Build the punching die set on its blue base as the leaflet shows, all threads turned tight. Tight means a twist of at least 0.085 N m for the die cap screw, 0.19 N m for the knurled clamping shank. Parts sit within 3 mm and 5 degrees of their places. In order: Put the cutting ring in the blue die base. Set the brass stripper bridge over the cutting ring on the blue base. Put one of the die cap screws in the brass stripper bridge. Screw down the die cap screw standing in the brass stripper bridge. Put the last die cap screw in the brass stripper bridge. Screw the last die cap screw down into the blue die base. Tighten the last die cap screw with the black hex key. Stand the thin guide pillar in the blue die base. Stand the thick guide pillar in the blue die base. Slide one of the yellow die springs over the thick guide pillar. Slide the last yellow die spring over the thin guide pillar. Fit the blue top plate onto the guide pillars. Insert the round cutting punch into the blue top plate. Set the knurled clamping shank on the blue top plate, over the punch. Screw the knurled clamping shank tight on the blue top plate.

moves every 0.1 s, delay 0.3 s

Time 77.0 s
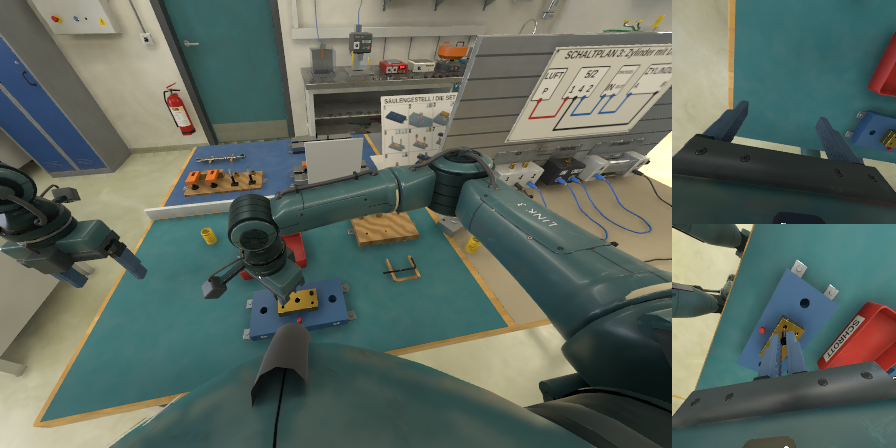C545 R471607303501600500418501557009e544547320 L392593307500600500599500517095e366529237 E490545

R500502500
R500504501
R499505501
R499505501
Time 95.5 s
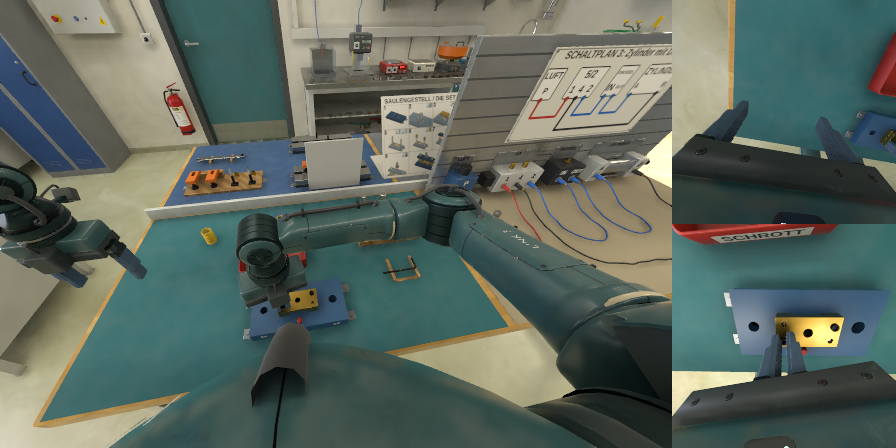C545 R471615303499600500595501530008e545561317 L392593307500600500599500517095e366529237 E490545

R501500499500557500500
R501499499500557500500
R501499500500544500500
R501499500500522500500
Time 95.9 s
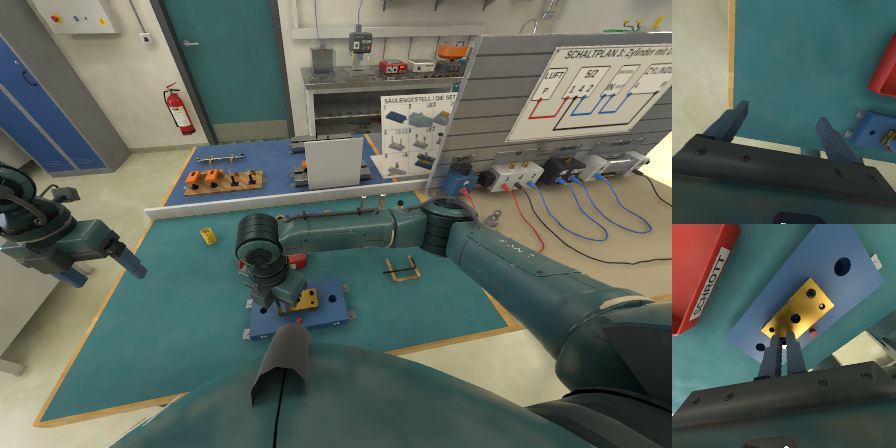C545 R471615303500600500587500451008e545566315 L392593307500600500599500517095e366529237 E490545

hold
hold
R500499500500500500510
R500499500500500500509
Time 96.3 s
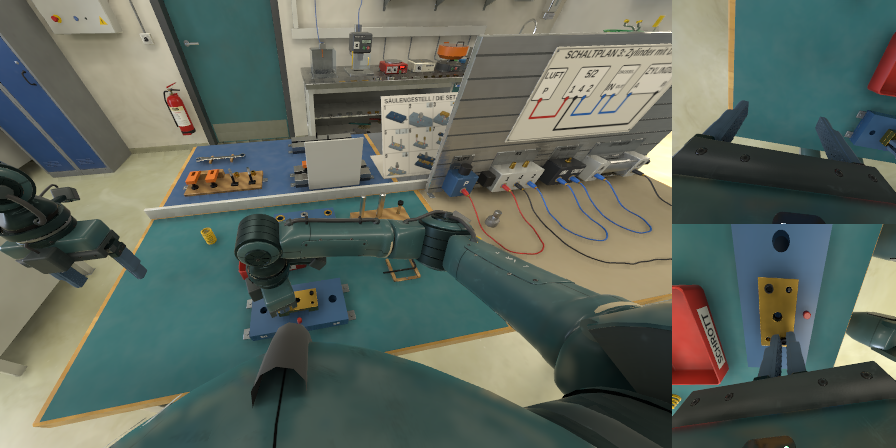C545 R471615303500600500544500410008e545572313 L392593307500600500599500517095e366529237 E490545

hold
hold
R500500500500496500500
R500500500500477500500e500491504
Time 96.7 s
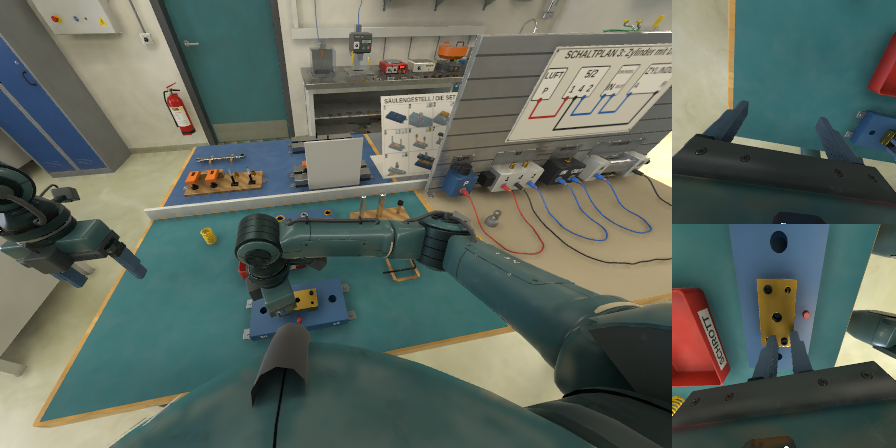C545 R471615303500600500543500410018e545572313 L392593307500600500599500517095e366529237 E490545

R500500500500456500500
R500500500500445500500
R500500500500443500500e501485507
R500500500500443500500
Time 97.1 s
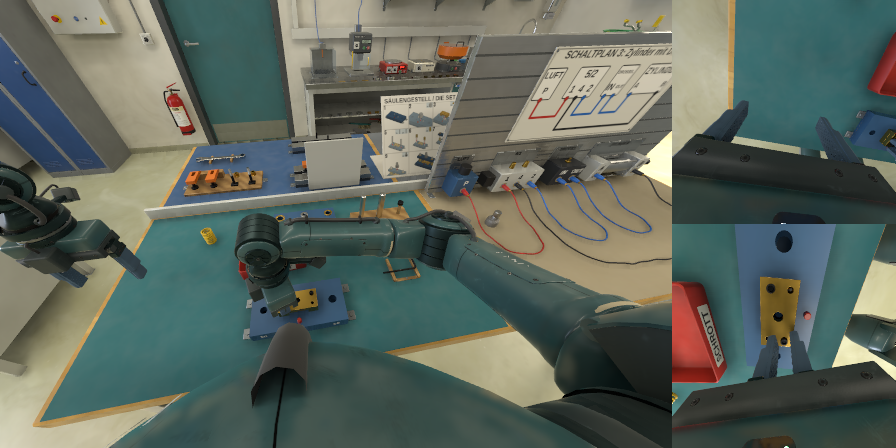C545 R471615303500600500554500416017e545571313 L392593307500600500599500517095e366529237 E490545

R500500500500444500500
R500500500500443500500
R500500500500443500500e500485505
R500500500501443500500
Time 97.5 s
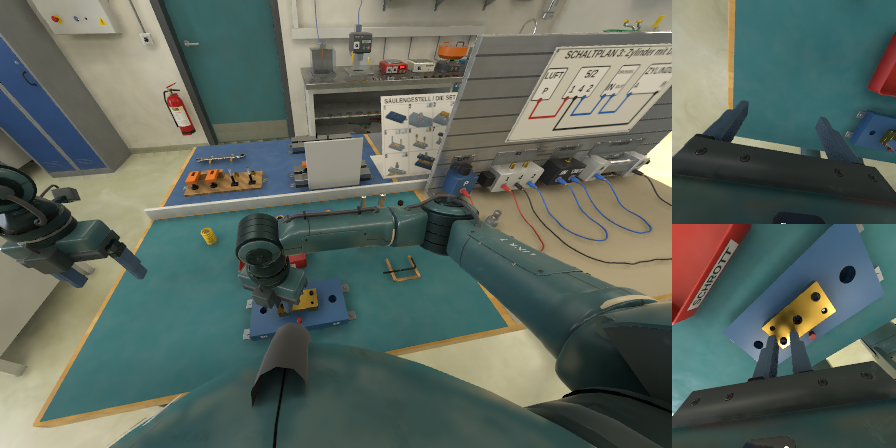C545 R471615303500600500598500481017e545564316 L392593307500600500599500517095e366529237 E490545

R500500500501443500500
R500500500500444499500
R500500500500443499500
R500500500500443500500
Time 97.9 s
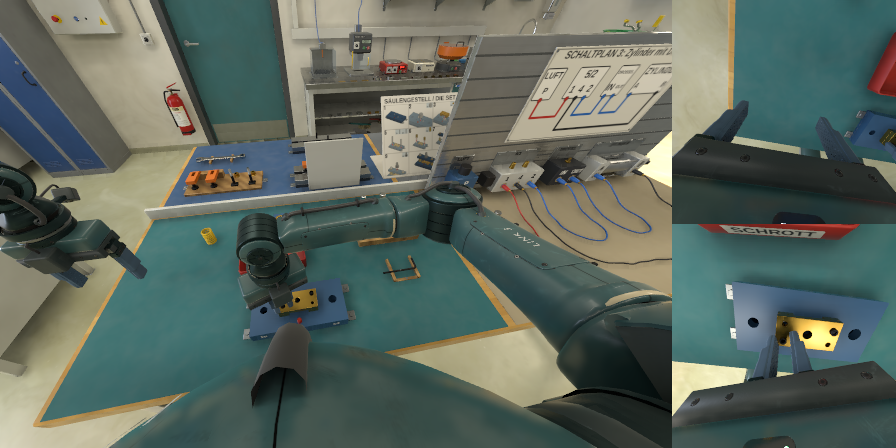C545 R471615303499600500581500559017e545559318 L392593307500600500599500517095e366529237 E490545

R500500500500443500500e499487503
R501500500500444500500
R500499500500443500500
R500500500500443500500
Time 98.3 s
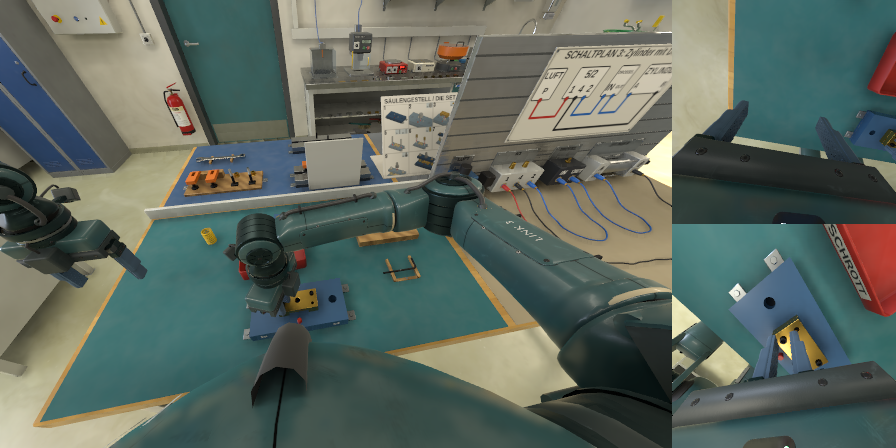C545 R471615303500600500511500599017e544555319 L392593307500600500599500517095e366529237 E490545

R499500500500443500500
R500500500501443500500
R500500500501443500500e497491501
R500500500500443500500
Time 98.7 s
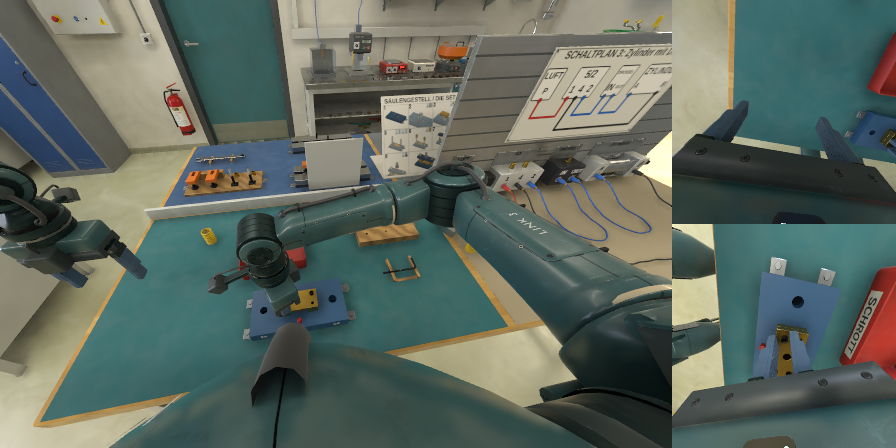C545 R471615303500600499435500576017e544551320 L392593307500600500599500517095e366529237 E490545

R500500500500443500500
R500500500500444500500
R500500500500443500500e498491501
R500500500500442500500
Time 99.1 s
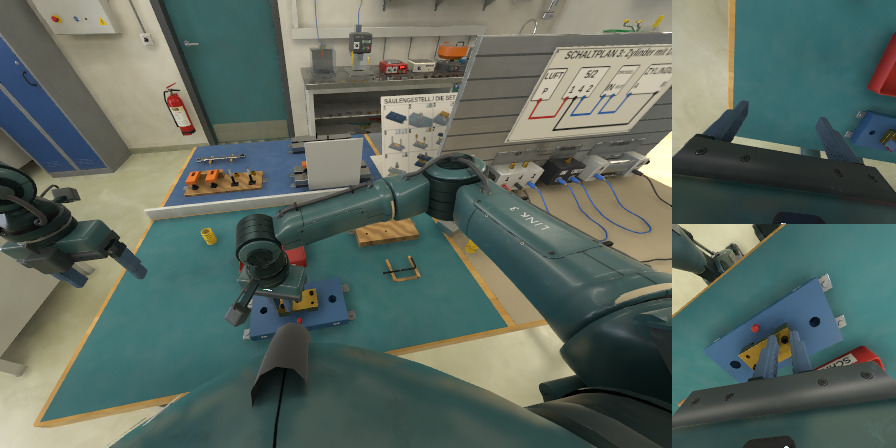C545 R471615303500600500400500504017e543548320 L392594307500600500599500517095e366529237 E490545

R500500500500443500500
R500499500500443500500
R500500500501447500500
R500500500501466500500
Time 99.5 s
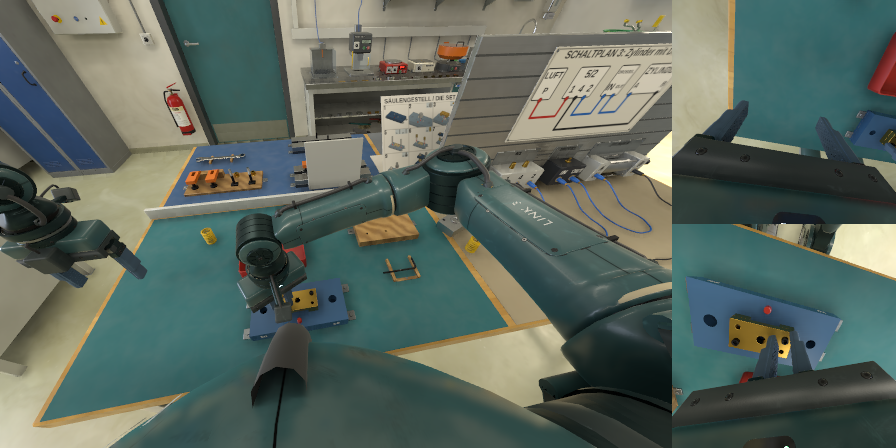C545 R471615303500600500429500430017e542545321 L392593307500600500599500517095e366529237 E490545

R500500500500487500500
hold
R500500500500500500482
hold
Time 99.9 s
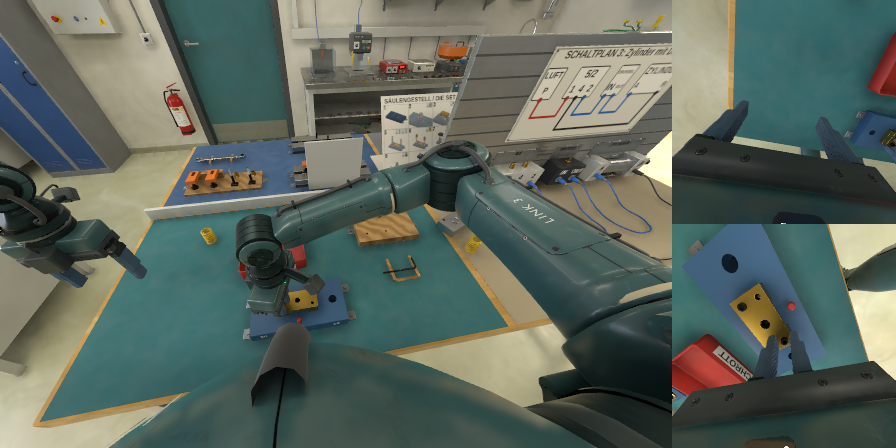C545 R471615303500600501491501400017e542544321 L392593307500600500599500517095e366529237 E490545

hold
hold
R500500501500504500500
R500500501500523500500e500499500
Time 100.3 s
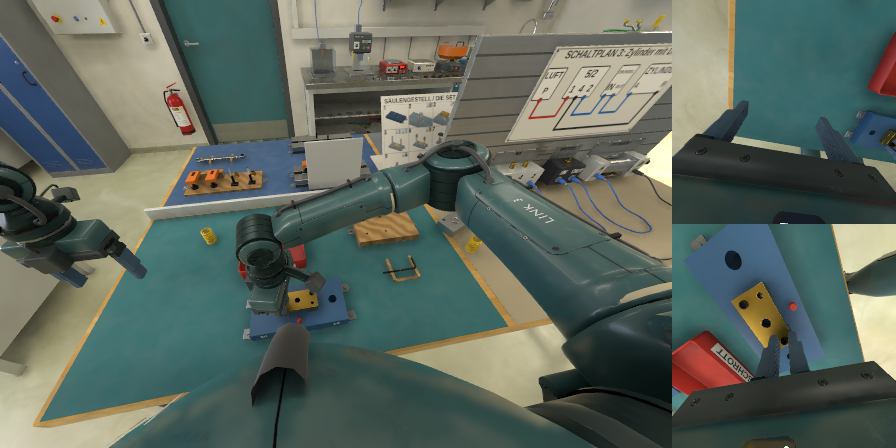C545 R471615303500600500493500400009e542544321 L392593307500600500599500517095e366529237 E490545

R500500501500544500500
R500500501500554500500
R500500501500557500500
R500500501500557500500e502504500
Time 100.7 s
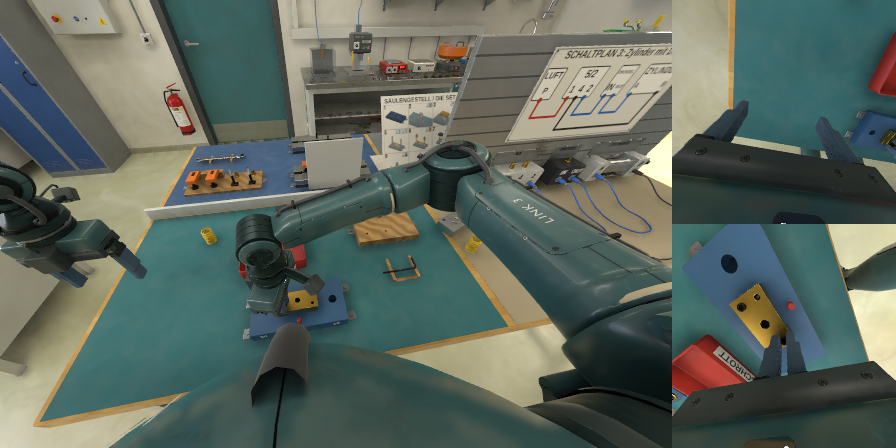C545 R471615303500600500480500402009e542544321 L392593307500600500599500517095e366529237 E490545

R501500501500558501500
R501500501500558500500
R501500501500557500500
R501500501500556500500
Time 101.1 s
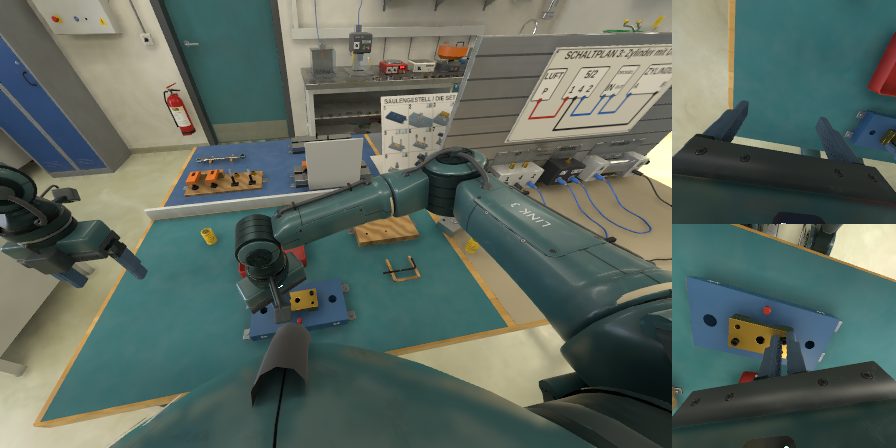C545 R471615303501600500416500446009e542546320 L392594307500600500599500517095e366529237 E490545

R501500501500556500500e500505499
R502500501500558500500
R502500501500557499500
R502500501499557499500
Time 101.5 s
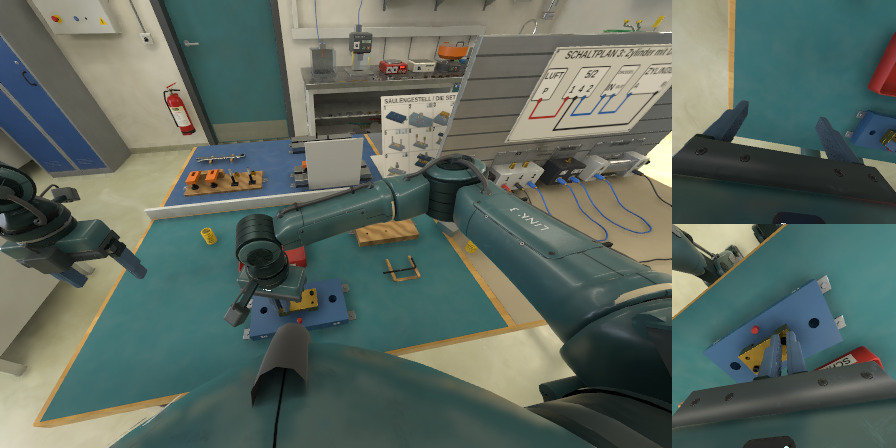C545 R471615303500600500403500525009e543549320 L392593307500600500599500517095e366529237 E490545

R502500501499557499500e501506499
R502500501500558500500
R502500501500558499500
R502500500500557499500
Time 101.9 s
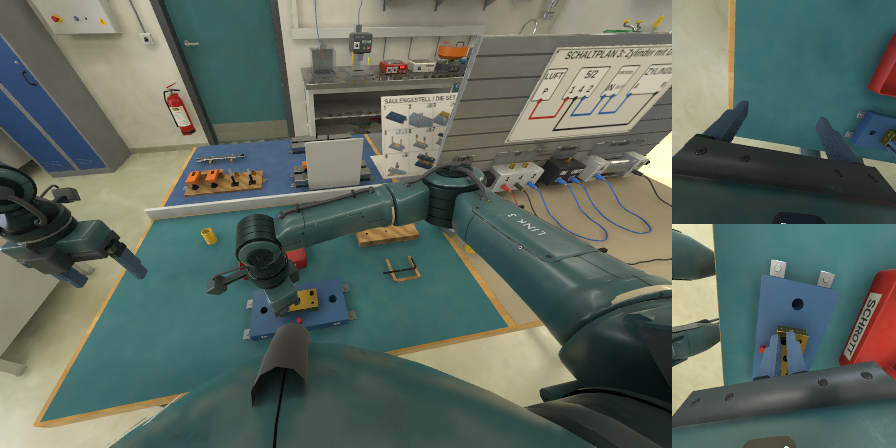C545 R471615303500600500452500588009e544553319 L392594307500600500599500517095e366529237 E490545

R502500500500557499500
R502500500500557500500e502509498
R502500500499557500500
R502500500499557500500
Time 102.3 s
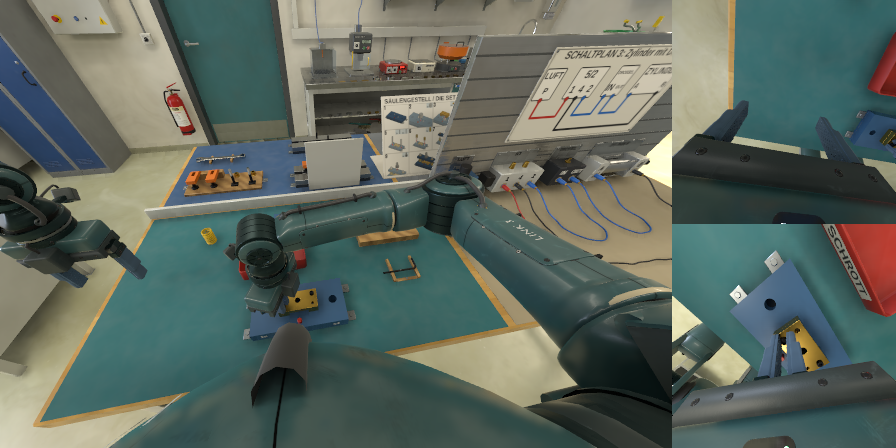C545 R471615303500600500532500595009e544556319 L392593307500600500599500517095e366529237 E490545

R502500500499557500500
R502500500500557500500e501510496
R502500499500557500500
R501500499500557500500
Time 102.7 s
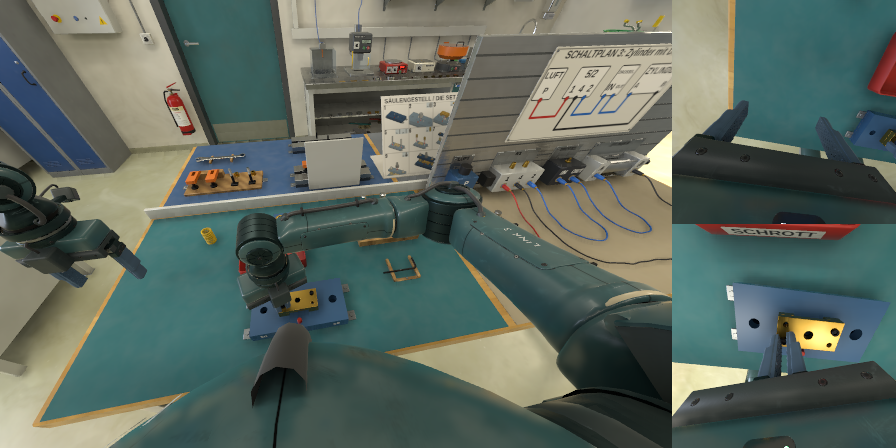C545 R471615303499600500591501541009e545560318 L392593307500600500599500517095e366529237 E490545

R501500499499557500500
R501500500499557500500e499513495
R501499500499553500500
R501499500500533500500
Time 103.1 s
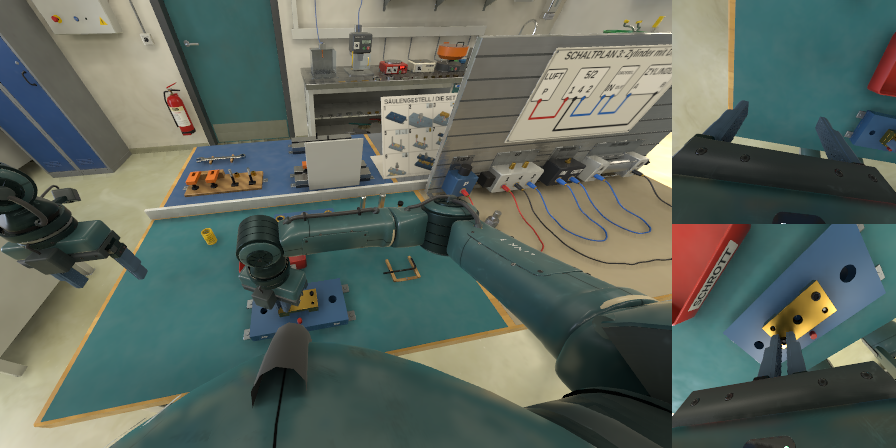C545 R471616303499600501592501460009e545566315 L392594307500600500599500517095e366529237 E490545

R501499500500513500500
hold
hold
R501499500500499499510
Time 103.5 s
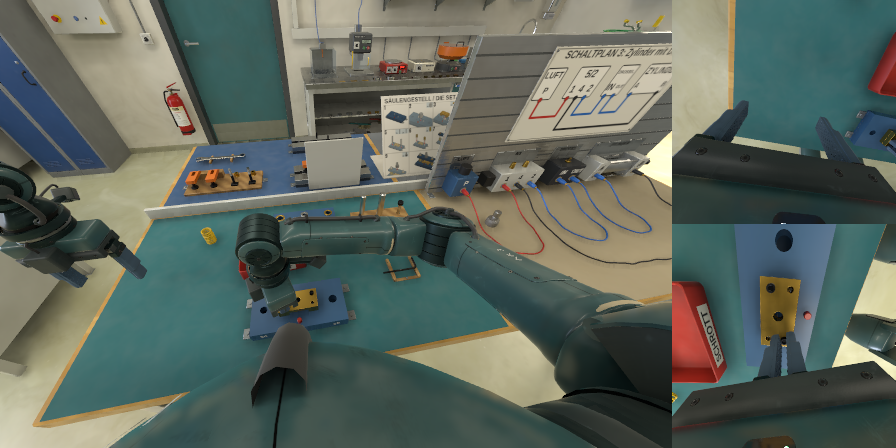C545 R471615303499600500545500411009e545570313 L392593307500600500599500517095e366529237 E490545

R501499500500499499508
hold
hold
R499500499500496500500
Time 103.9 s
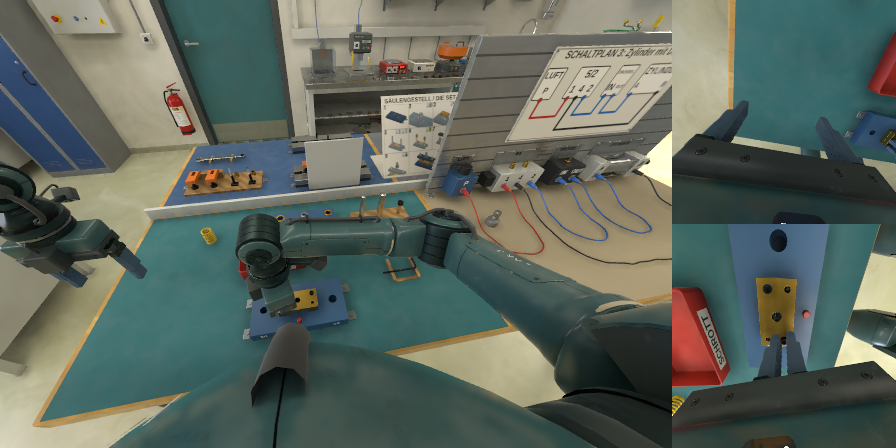C545 R471615303500600500543500410012e545571313 L392593307500600500599500517095e366529237 E490545

R499500500500478500500
R500500500500458500500
R500500500500447500500e502485507
R500500500500445500500
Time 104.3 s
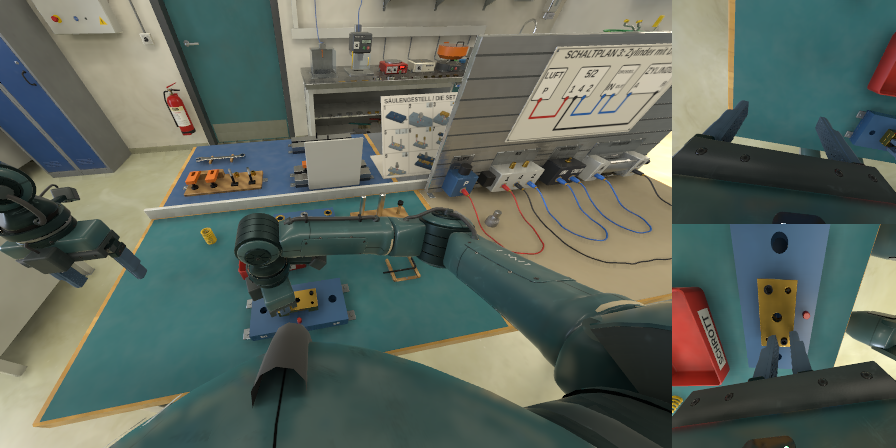C545 R471615303500600500545500411017e545570313 L392593307500600500599500517095e366529237 E490545

R500500500500445500500
R500500500500445500500
R500500500500444500500e500486505
R500500500500445500500
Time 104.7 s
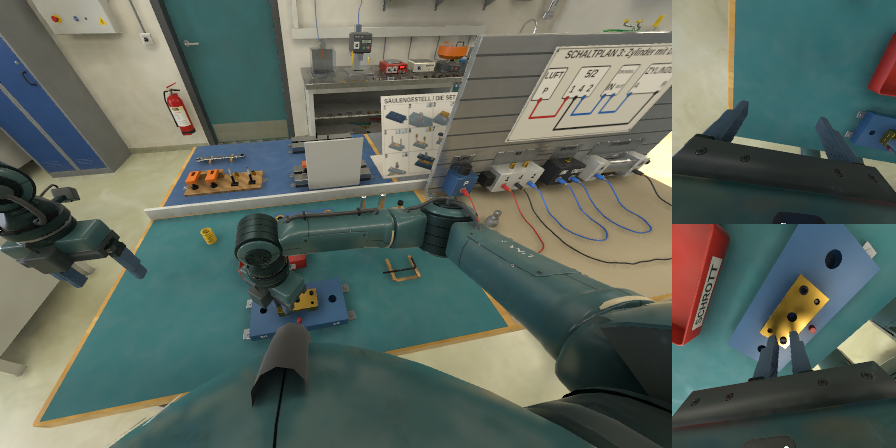C545 R471615303500600500591500459017e545565316 L392593307500600500599500517095e366529237 E490545

R500500500500445500500
R500500500500445500500
R500500501500445500500
R500500500500445500500e499487503
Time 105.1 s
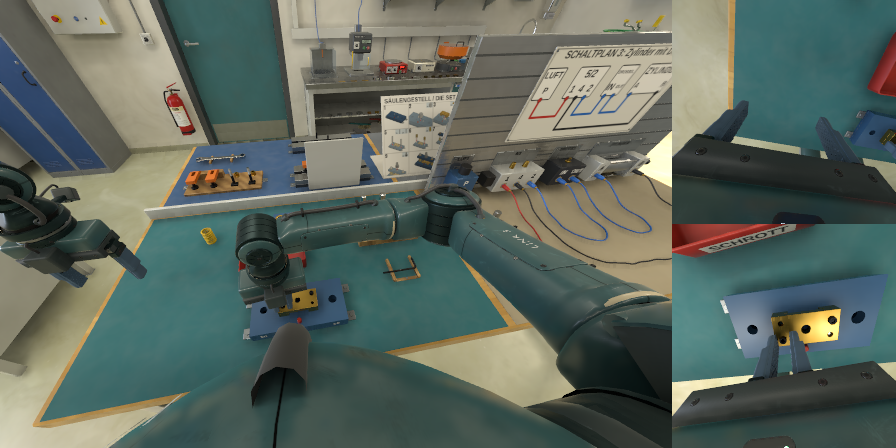C545 R471615303500600500593500537017e545560318 L392593307500600500599500517095e366529237 E490545

R500500500500444500500
R500499500501445500500
R500500500500444500500
R500500500500444500500
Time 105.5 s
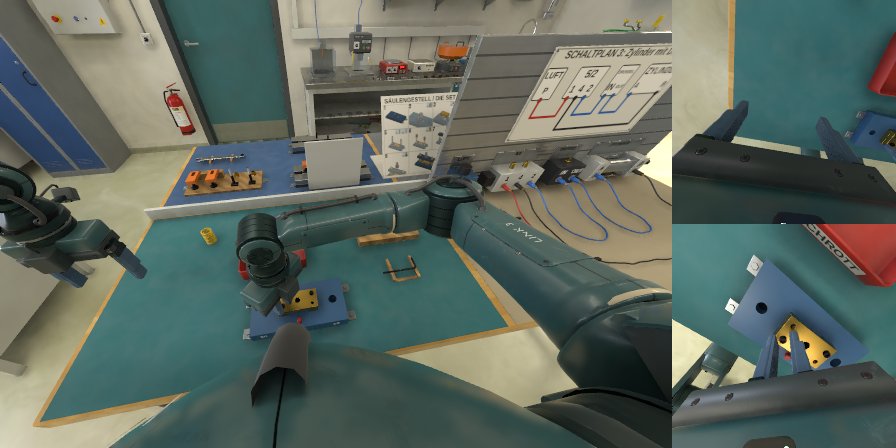C545 R471615303500600499538501592017e545556319 L392593307500600500599500517095e366529237 E490545

R500500500500445500500
R500500500501445500500e498489502
R500500500501445500500
R500500500500445500500
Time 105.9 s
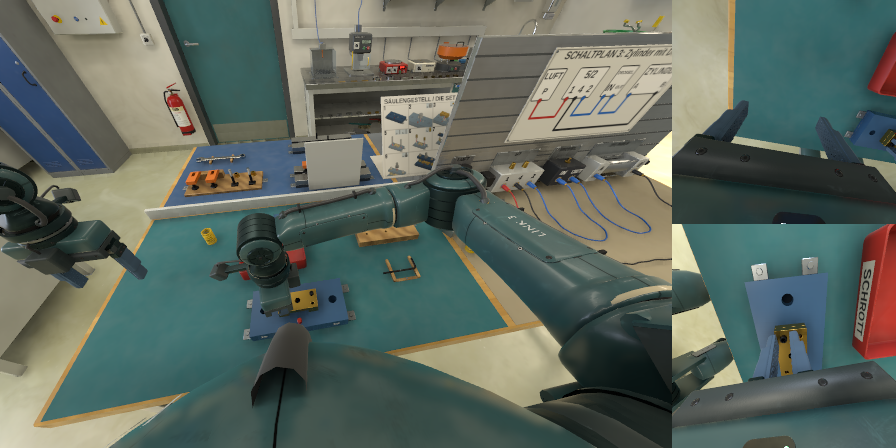C545 R471616303500600499461501592017e544553319 L392594307500600500599500517095e366529237 E490545

R500500500500445500500
R500500500500445500500
R500500500500445500500
R500500500501444500500e498491501
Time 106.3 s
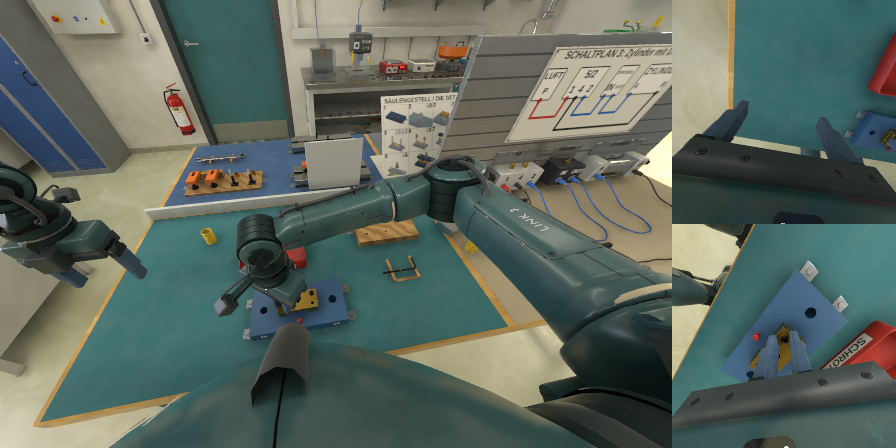C545 R471615303500600500407500536017e543549320 L392593307500600500599500517095e366529237 E490545

R500500500501444500500
R500499500500445500500
R500499500500445500500
R500500500500449500500
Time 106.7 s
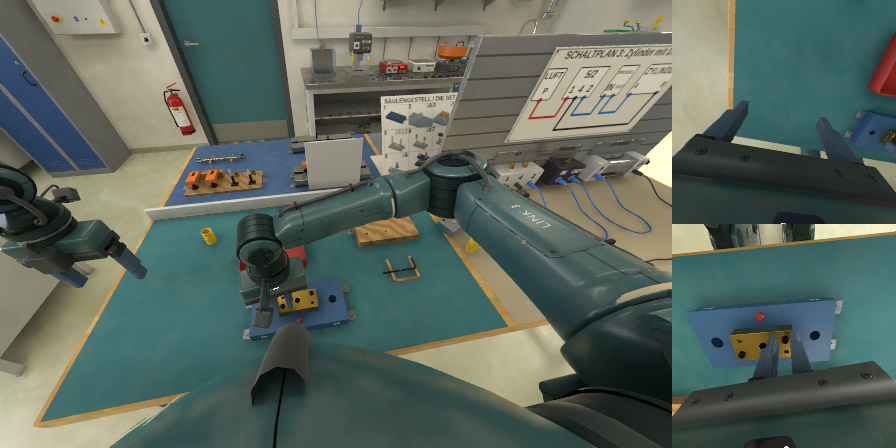C545 R471615303500600500409500458017e543546320 L392593307500600500599500517095e366529237 E490545

R500501500500467500500
hold
R500500500500498500500
R500500500500500500483
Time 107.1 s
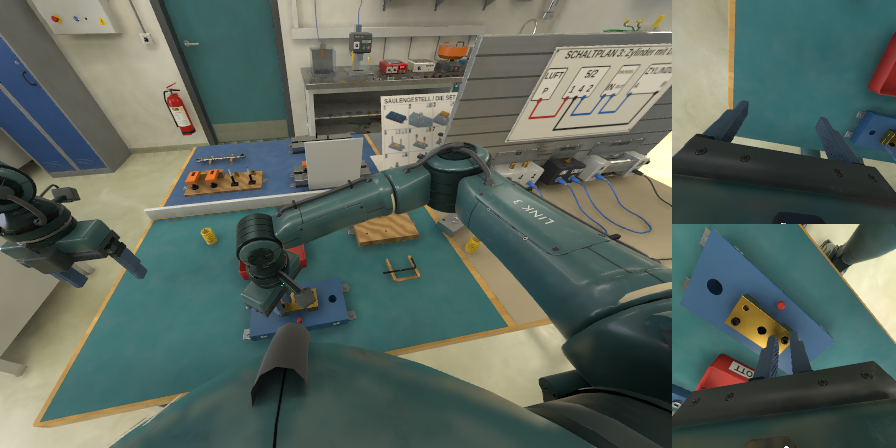C545 R471615303500600500465500406017e542544321 L392593307500600500599500517095e366529237 E490545

hold
hold
hold
R500500501500504500500
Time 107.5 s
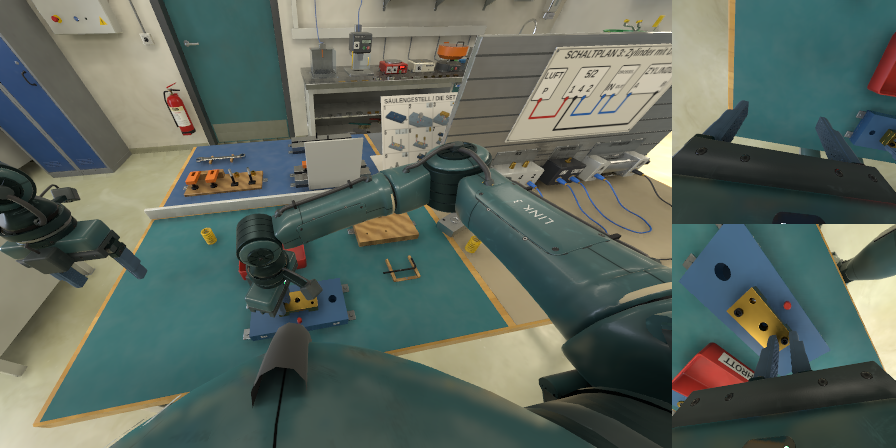C545 R471615303500600500476500403012e542544321 L392593307500600500599500517095e366529237 E490545

R500500501500522500500e499498500
R500500501500543500500
R500500501500554500500
R500500501500555500500
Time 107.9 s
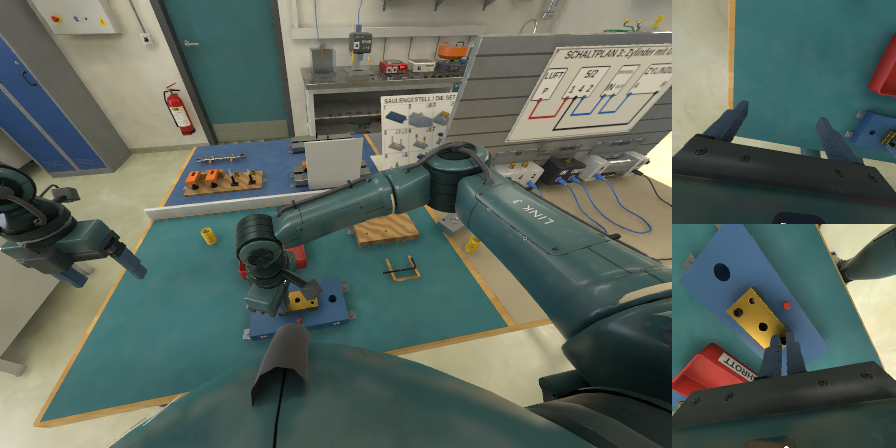C545 R471615303500600500474500403008e542544321 L392593307500600500599500517095e366529237 E490545

R501500501500555500500
R501500501500556500500e502502500
R501500501500556500500
R501500501500555499500
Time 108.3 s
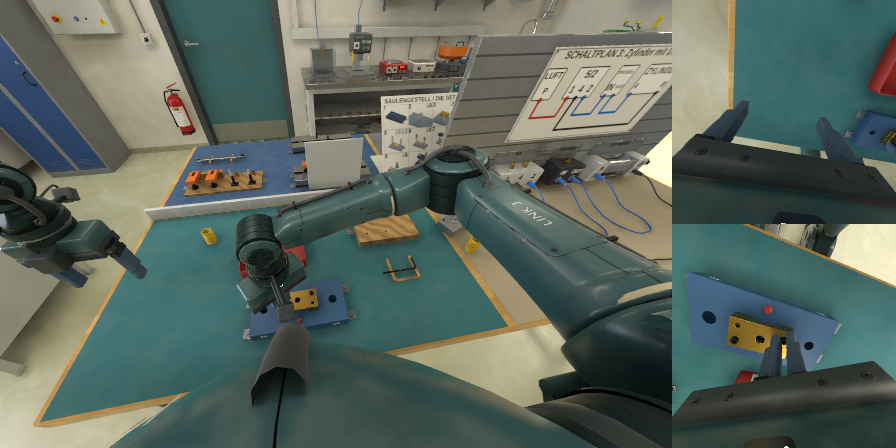C545 R471615303500600500419500441008e543546320 L392593307500600500599500517095e366529237 E490545

R501500501500555499500
R501499501500555500500
R502499501500555500500
R502499501500556500500
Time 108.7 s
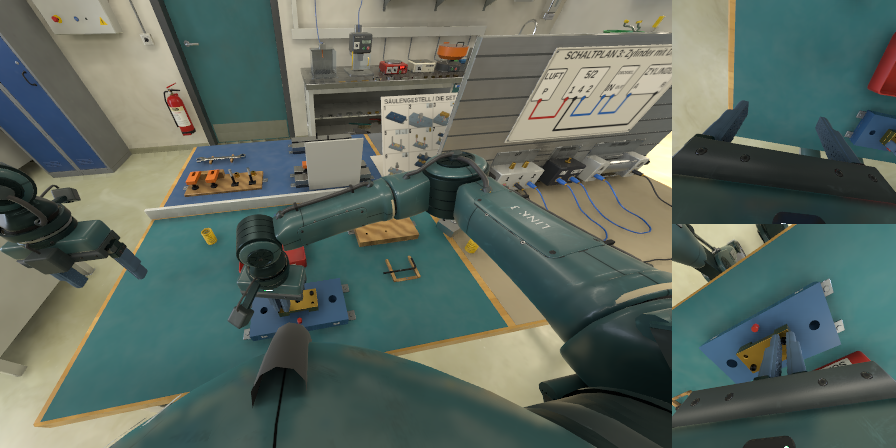C545 R471616303500600500402500518008e543548320 L392594307500600500599500517095e366529237 E490545

R502499501500555499500e501506499
R502499501499555499500
R502499501499555499500
R502499500500556499500e501506499
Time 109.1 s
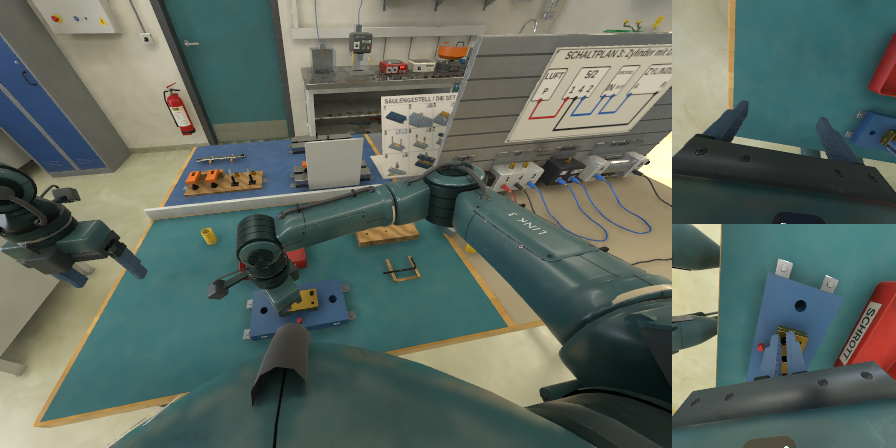C545 R471616303499600500444500583008e544552320 L392594307500600500599500517095e366529237 E490545

R502499500500556499500
R502499500500556499500
R502499500500555500500
R502499500500555500500
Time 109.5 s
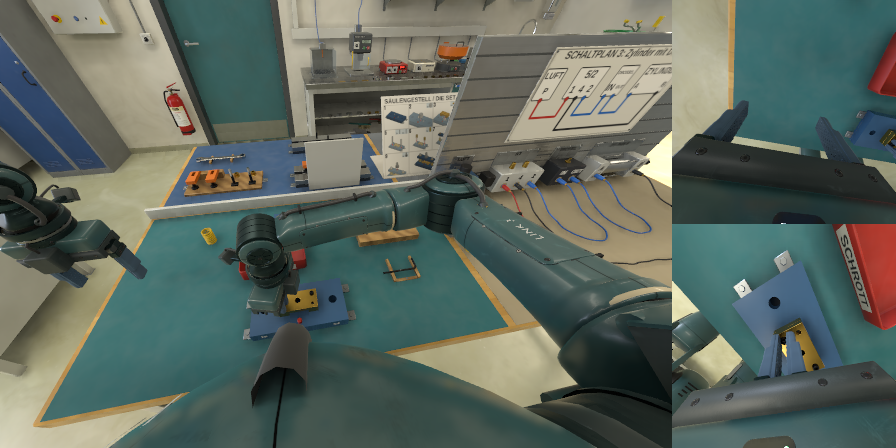C545 R471615303499600500519500598008e544555319 L392593307500600500599500517095e366529237 E490545

R502499500499555500500e502509497
R502499499499555500500
R502499499499555500500
R501499500500552500500
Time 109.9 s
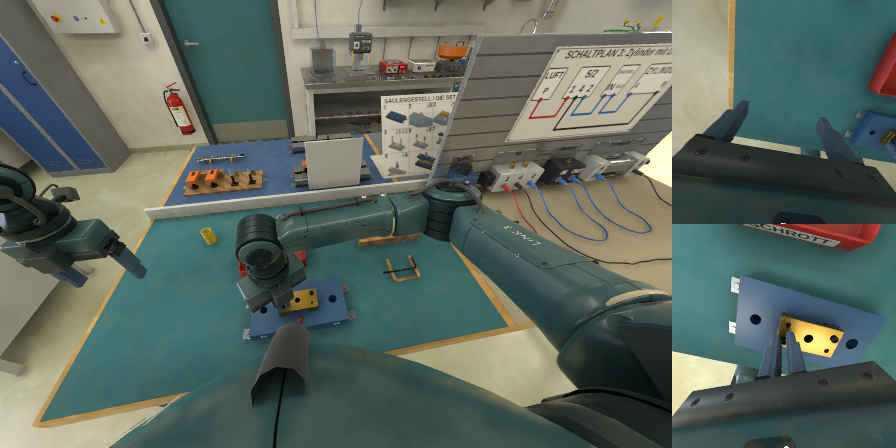C545 R471615303499600501584500554008e545559318 L392593307500600500599500517095e366529237 E490545

R501499500500534499500
Re500500500
hold
R501499500500500500500
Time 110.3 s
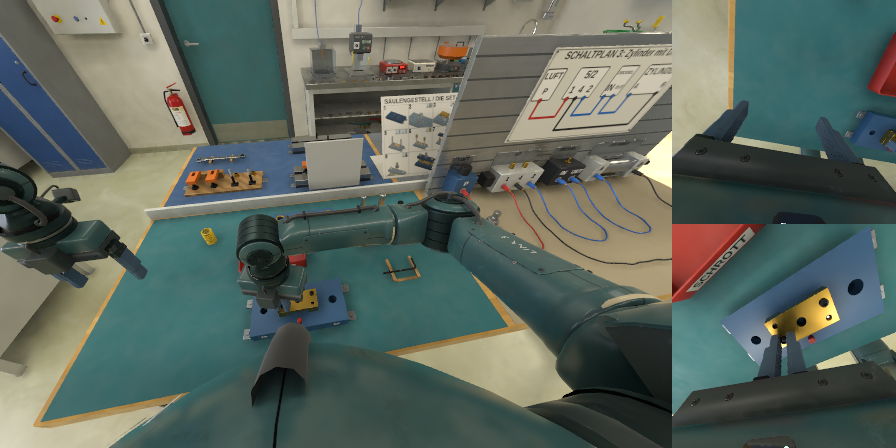C545 R471616303499600500598501480009e545564316 L392594307500600500599500517095e366529237 E490545

R501499500500500500510
R501499500500500500508
hold
hold
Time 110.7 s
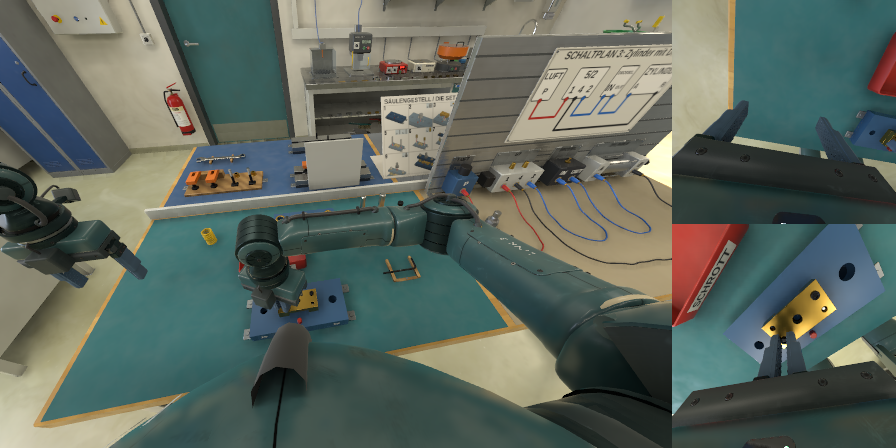C545 R471616303500600500595500468009e545565316 L392594307500600500599500517095e366529237 E490545

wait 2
R504488501500496499496
R510478503500492498500
R523480508500483496500
R533492511500475493500
